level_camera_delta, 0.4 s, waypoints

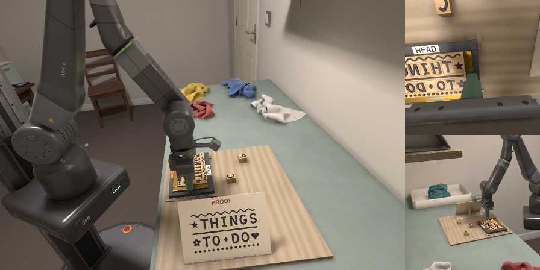R -80 475 481, 0 100 0, 7 0 -100, 0. Base. Camera 519, -5 53 85, 100 9 0

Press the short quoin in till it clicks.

R500508500500500500500 B500500500
